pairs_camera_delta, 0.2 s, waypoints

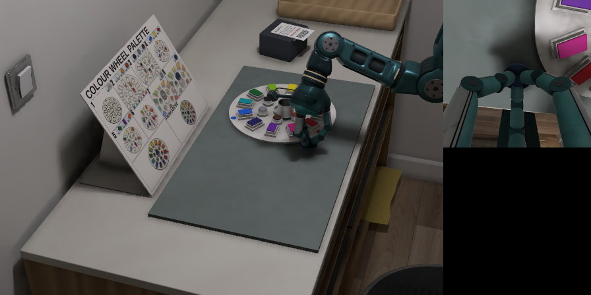R 218 -23 1851, 4 81 58, 64 -47 61, 10, tips 0 -13 152, 12 7 152, -12 7 152. Base. Camera 1121, -3 -81 -58

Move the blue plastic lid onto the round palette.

position x=+0 y=+9 z=+6 rotation rx=-0.2 ry=-0.1 rz=+0.1 grip=-10 thumb thumb_x=+0 thumb_y=+11 thumb_z=-5 index index_x=-17 index_y=-10 index_z=-10 middle middle_x=+14 middle_y=-10 middle_z=-9 | base forward=+0 left=+0 turn_left=+0.0
